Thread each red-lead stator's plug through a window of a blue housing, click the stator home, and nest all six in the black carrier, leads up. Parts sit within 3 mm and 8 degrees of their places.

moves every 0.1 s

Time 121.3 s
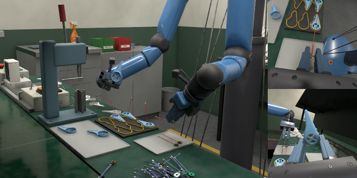C514 R479562543526476406410458486039e529535618 L526585497462575554584504554015e593539532

L462466510493505502500
L461466508492506503500
L461467509491507505500
L462467511491508506500
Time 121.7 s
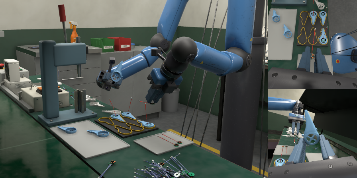C514 R479562543526476406410458486039e529535618 L509570502463580548588514545015e590540526

L464466514491510507500
L466466517491512508500
L469467522491513510500
L474470526492513511500
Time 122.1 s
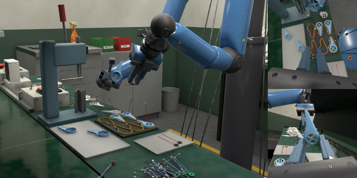C514 R479562543526476406410458486039e529535618 L494556510461582543592530526015e581540520

L481479527495510510500
L487488525497507508500
L493495519499504505500
L497500511
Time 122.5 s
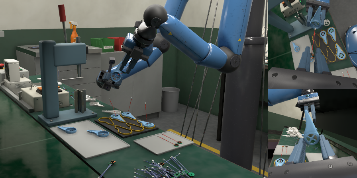C514 R479562543526476406410458486039e529535618 L488549521457580543590542513015e580540521

L499501505
hold
hold
L500500502
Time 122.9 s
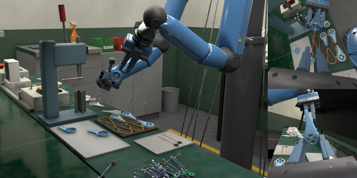C514 R479562543526476406410458486039e529535618 L488550522457579543590542513015e580540521

L499501505
L498502508500499500500
L497503511
L496504516
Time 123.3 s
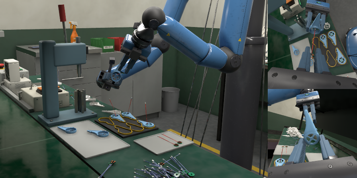C514 R479562543526476406410458486039e529535618 L487551526457579543590542514015e581540521

L495505520
R500499500499500499500 L494504524
R501496501498499498500 L494502525502501499500
R503490503495497495500 L497494523506502496500
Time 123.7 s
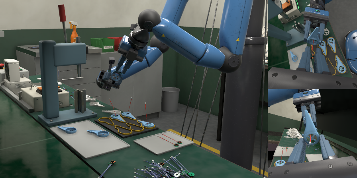C514 R479561543527473407410460486039e528535618 L484552537458579545591540514015e581540522

R505483504492496491500 L499484519511503493500
R506477505490494487500 L500476516515503492500
R507473506488492485500 L502472514518503491500
R508470507486491484500 L503470514520501490500
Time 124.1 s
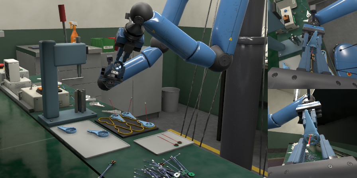C514 R482551546528453416405476481039e529535617 L484541544470571564595524518015e572539520

R509468508485490484500 L503470513520498491500
R509468508485490484500 L503471513521495493500
R508469508486489484500 L503472513521493494500
R508473507488490486500 L503477511518493495500
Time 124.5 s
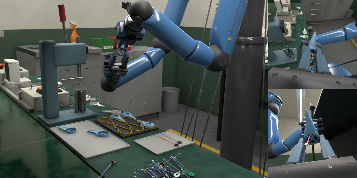C514 R485537549526431433405494469039e532535616 L486529550471551581595506531015e570538519

R506479506490492490500 L502483509514494497500
R503487504494495494500 L501491506508496499500
R502494501497497497500 L500497503503498500500
L499500502
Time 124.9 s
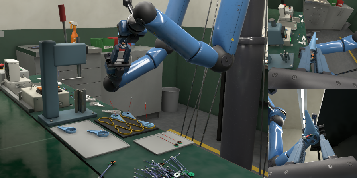C514 R487532550524423441407499463039e534536616 L486525552468543584593500536015e573539520

hold
L500500500500500500500
R500500500
hold
L500501501
L500502501501500500500
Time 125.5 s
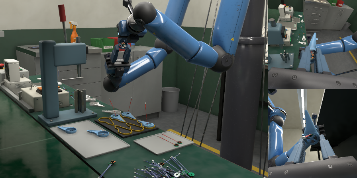C514 R487532550524423441407499463039e534536615 L486526552468543584593500536015e573539520

L500502501
L499501501
L500501501
L500501500
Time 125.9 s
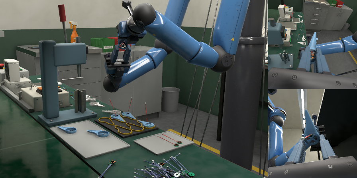C514 R486532550524423441407499463039e534536615 L486526552468542585593500536015e573539520

L500501499
L501502499
hold
hold
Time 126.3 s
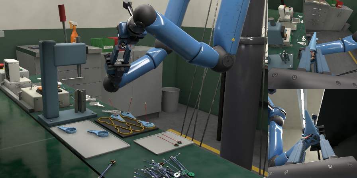C514 R487532550524424440407499463039e534536615 L486527552467541585593500536015e574539520

hold
L500500499
L500499499499500499510
L500499500499500499505
hold
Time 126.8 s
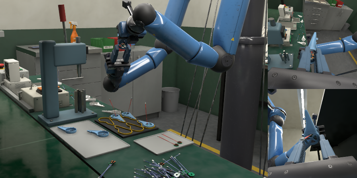C514 R486532550524423441407499463039e534536615 L486526552468542585593500536015e573539520

hold
hold
hold
hold
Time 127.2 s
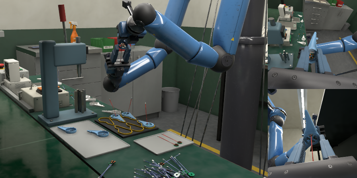C514 R486532550524423441407499463039e534536615 L486526552468543585593500536020e573539520

L501499499
L501498499
L501498499
L501498498
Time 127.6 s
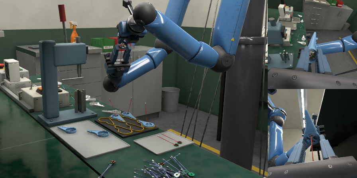C514 R486532550524423441407499463039e534536615 L486526552468543585593500536020e573539520

hold
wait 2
L500500501500500500488
hold
L500500500
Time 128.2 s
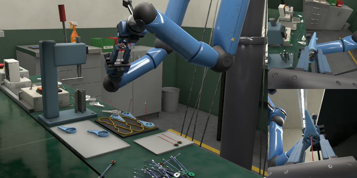C514 R486532550524423441407499463039e534536615 L486526552468543585593500536020e573539520

hold
hold
hold
L500500501
L499502502
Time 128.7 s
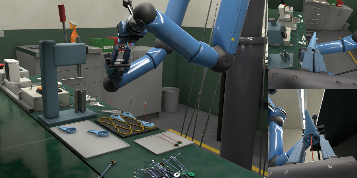C514 R486532550524423441407499463039e534536615 L486526552468543585593500536006e573539520

L499504503
L499504503
L499503503
L499503503
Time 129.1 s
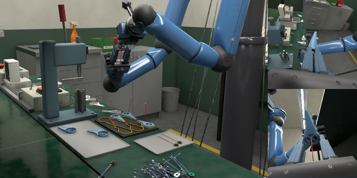C514 R486532550524423441407499463039e534536615 L486527553468543585593500536007e573539520

L499504504
L499505504
L499506505
L498506505
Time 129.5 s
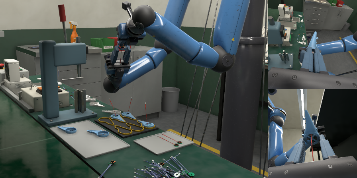C514 R486533551524423441407500463039e533536615 L485528553468542585593500536007e574539520

hold
hold
L500502501
L501498499
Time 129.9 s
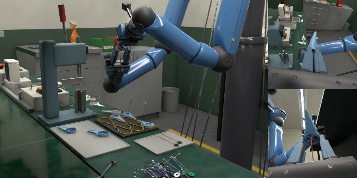C514 R486533551524423441407500463039e533536615 L485528553468542585593500536007e574539520

L501494493
L501491486500499500523
L495496477500498499500
R501500499500500501500 L487505470499497498500
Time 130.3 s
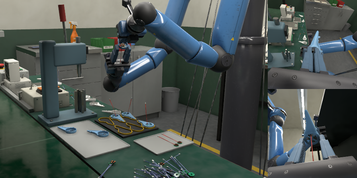C514 R487532550524423441407499463039e534536615 L485526547467543584593499537006e572538519

R505502494502500505500 L479515464499496498500
R512504486503500510500 L474523461498495498500
R522506475505501519500 L471527460498494497500
R529509467507500527500 L471528461497492496500
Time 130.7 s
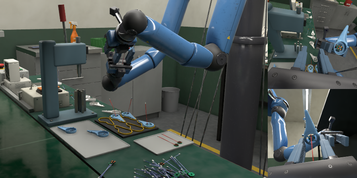C514 R492534544536431437408485463039e533536614 L474535530463546581590496544030e564536513

R533513465506499532500 L471531462496490495500
R533516466505498535500 L470534464495488494500
R531518469503497537500 L471537466493487493500
R528520474501495538500 L473539467492486492500
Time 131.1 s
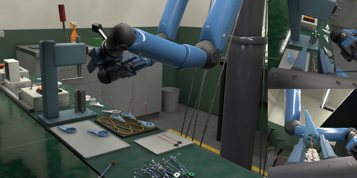C514 R506540529566463435428445459039e530534609 L461550514455555571581492558030e557533508

R523521479499493538500 L477541469491486490500
R519522482497491538500 L482540473490486489500
R515523485495489538500 L487532481491489491500
R510523489494488538500 L493521489493492494500
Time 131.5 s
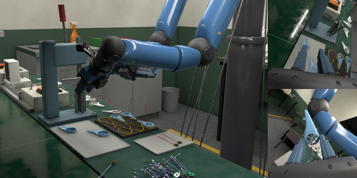C514 R515550520584504445476413456039e527531602 L452567503452569554567489573030e552531506

R505523492493485537500 L497510495
R501522493492483537500
R496522495492481536500
R492522496492479536500
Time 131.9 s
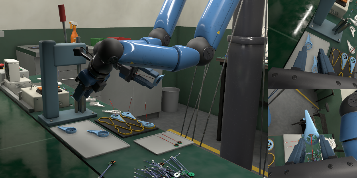C514 R516561517581547464537412469039e525528595 L452569501452572550564490576030e552531507

R488521497493477535500
R486519498493476534500
R484518498494474534500
R483517498495472534500
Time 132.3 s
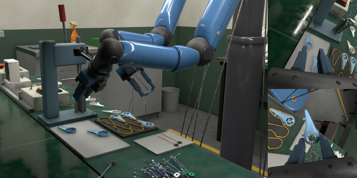C514 R510570516556581483582443501039e526525588 L452569501452572550564490576030e552531507

R484515499496471532500
R486514499498471531500
R489517498500473529500
R492521499501476526500
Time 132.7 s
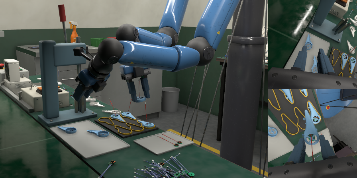C514 R503577515517598497590486542039e533526586 L452569501452572550564490576030e552531507

R496530499501483518500
R499539500501490510500
R500541500500496505500 L500500500
R500538501
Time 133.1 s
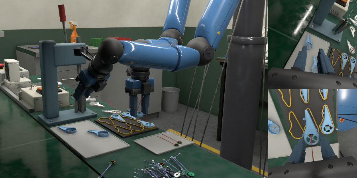C514 R502592515498600500582501557039e538528586 L452569502452572550564490576030e552531507

R500527501
R500514500
R501505500
hold
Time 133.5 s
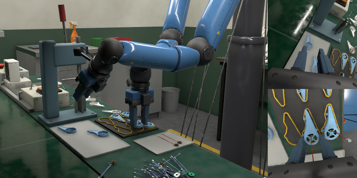C514 R502600515498600499582502557039e537528586 L452569501452572550564490576030e552531507

hold
hold
hold
R500502500
R500503501
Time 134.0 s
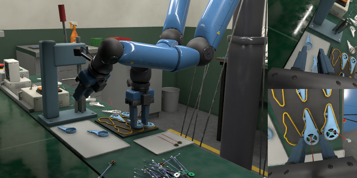C514 R502600515498600499582502557039e537528586 L452569501452572550564490576030e552531507

R500505501
R500506501
R500505500
R500504500500500500510
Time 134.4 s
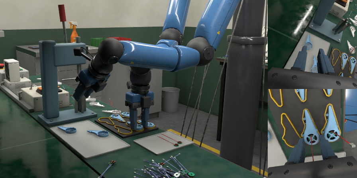C514 R502603515498600499582502557039e537527586 L452569501452572550564490576030e552531507

R500502500500500500503
hold
hold
hold
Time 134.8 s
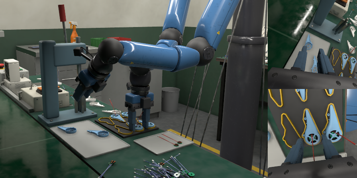C514 R502603515498600499582502557045e537527586 L452569501452572550564490576030e552531507

hold
hold
hold
hold
R500495500
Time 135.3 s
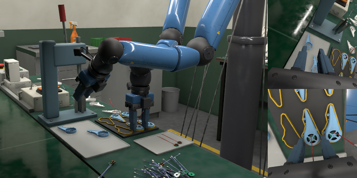C514 R502603515498600499582502557042e537527586 L452569501452572550564490576030e552531507

R501488500
R501476500
R500465500
R500456500
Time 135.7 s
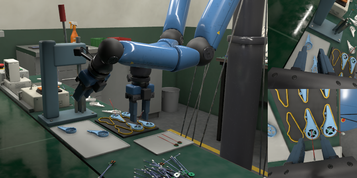C514 R502593515498600499582502557042e538528587 L452569501452572550564490576030e552531507

R501452502500502498510
R504459504500508493500
R507471507501516488500
R511485511501526482500
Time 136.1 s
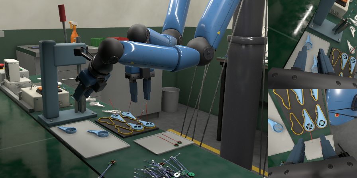C514 R504575517508600498589494546042e536528587 L452569501452572550564490576030e552531507

R515495514501534476500
R518497514503537472500
R519495512505537471500
R519492509506537471500
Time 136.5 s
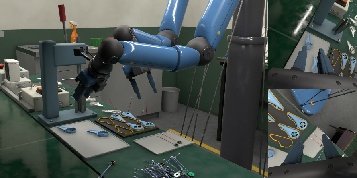C514 R511573522542590488590457494052e533530593 L452569502452572550564490576030e552531507

R518489508507536469500 L501501500500499499500
R516487507508535468500 L504505502498496498500
R514485507509533468500 L508512504495492495500
R511483508509531466500 L514523507492486491500
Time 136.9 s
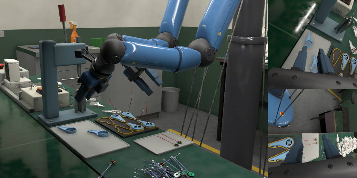C514 R518568525568565467545427449052e533533602 L453572502452576544559490580030e554533509

R507482509509530464500 L520531510490480488500
R502481511510527463500 L523534511488478486500
R498481514510524461500 L522533510488478487500
R491482518508521459500 L517525508491483490500
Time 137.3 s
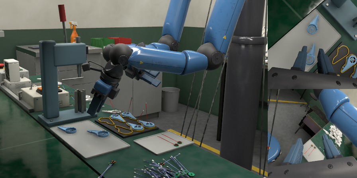C514 R519559530577529443476430432052e538537612 L463587507459590516529497596030e564537517

R484483521507519458500 L511516505495490493500
R477486525506516459500 L505508502497495497500
R472489529504514460500 L502502500499498499500
R468492532502511463500
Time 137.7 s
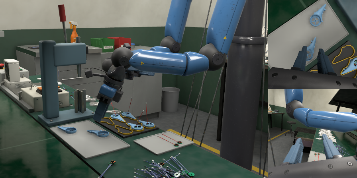C514 R510553542565489425426469441052e541538619 L466591508463593507519500598030e566537519

R467495532500508467500
R473498524499506477500
R482499515499503486500
R492500507500501493500
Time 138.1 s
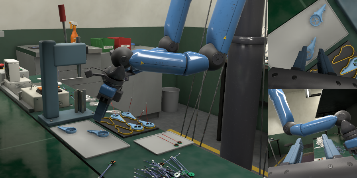C514 R498551553549467420415499448052e539538621 L466591508463593507519500598030e566537519

R498500501
hold
hold
L496505501
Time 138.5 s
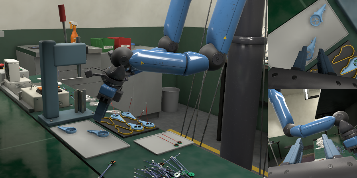C514 R497551553549466419414500448052e538538621 L466591508463593507519500598030e566537519

L490510502
L485517503
L482522504
L484521503
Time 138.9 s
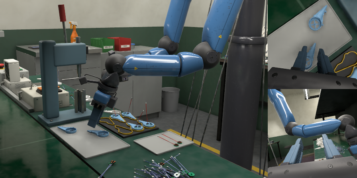C514 R497551553549466419414500448052e538538621 L460598509464593507519500598030e559535519

L489517502
L495511501
L498505501
L500502501
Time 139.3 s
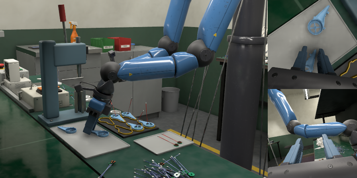C514 R497551553549466419414500448052e538538621 L456604510464593507519500598030e555534518

L500500500
hold
L500500500500500500481
hold
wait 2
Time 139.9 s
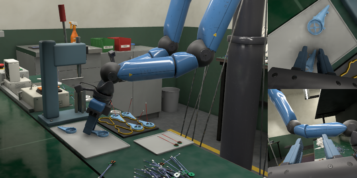C514 R497551553549466419414500448052e538538621 L456604510463593507519500598021e555534518

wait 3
L500500500500500500494
hold
hold
R499501496500500499500 L501494500
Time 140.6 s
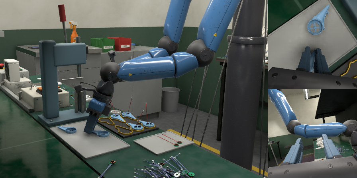C514 R497551553549466419414500448052e538538621 L456604510463593507519500598016e555534518

R497503491500501498500 L502487500501501501500
R493505484501501497500 L507477499506502502500
R491506477502501496500 L513467499511503503500
R490506474502501495500 L519458501517505505500
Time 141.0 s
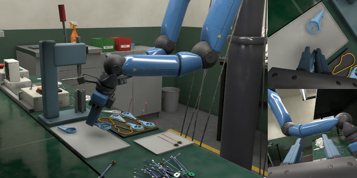C514 R494553546546465419414505449052e534536618 L459594510461591516522492597016e560536518

R490507475502501495500 L524454505522507508500
R493506482502501497500 L526451510524509511500
R496503489501501498500 L525448515524510513500
R498501495 L523447520524509516500
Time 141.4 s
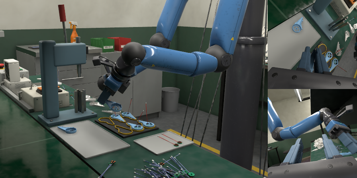C514 R491556538543464417414511450052e527534614 L470573514452573549537466586016e571538517

R499500499 L522448524523509519500
L522450527522509522500
L522452528521508524500
L522456529520506525500
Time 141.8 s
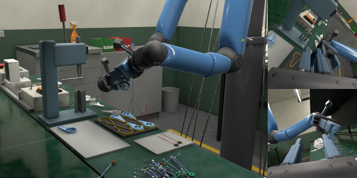C514 R491556537543464417414511451052e527534613 L480550525443535574559456567016e583540521

L522462530518505524500
L517473523513504519500
L511484515508502513500
L505492508505501506500
